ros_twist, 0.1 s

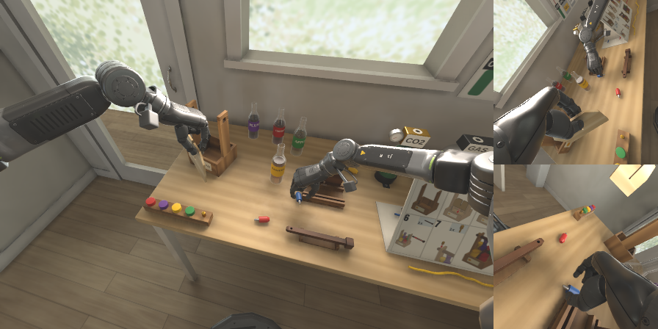R 483 -237 49, 0 0 -100, 13 99 0, 19, tips 15 23 124, 15 70 126, 6 43 74, -10 40 66, -21 39 59. L 490 86 291, 0 0 -100, -43 90 0, 1, tips 16 -38 124, 24 -53 126, 6 -53 125, -10 -43 56, -22 -41 51. Base. Head -5 46. Camera 74 -8 655, 69 -6 -72, -9 -100 0

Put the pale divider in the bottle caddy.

right_twist: {linear: {x: -0.002, y: -0.001, z: -0.006}, angular: {x: 0.00, y: 0.00, z: 0.00}}
right_gripper: {position: 0.011}
right_thumb: {thumb_x: 0.000, thumb_y: 0.000, thumb_z: 0.000}
right_index: {index_x: 0.000, index_y: 0.000, index_z: 0.000}
right_middle: {middle_x: 0.000, middle_y: 0.000, middle_z: 0.000}
right_ring: {ring_x: 0.000, ring_y: 0.000, ring_z: 0.000}
right_little: {little_x: 0.000, little_y: 0.000, little_z: 0.000}
left_twist: {linear: {x: 0.000, y: 0.000, z: 0.000}, angular: {x: 0.00, y: 0.00, z: 0.00}}
left_gripper: {position: 0.000}
left_thumb: {thumb_x: 0.000, thumb_y: 0.000, thumb_z: 0.000}
left_index: {index_x: 0.000, index_y: 0.000, index_z: 0.000}
left_middle: {middle_x: 0.000, middle_y: 0.000, middle_z: 0.000}
left_ring: {ring_x: 0.000, ring_y: 0.000, ring_z: 0.000}
left_little: {little_x: 0.000, little_y: 0.000, little_z: 0.000}
cmd_vel: {linear: {x: 0.000, y: 0.000}, angular: {z: 0.00}}
head: {pan: 0.00, tilt: 0.00}
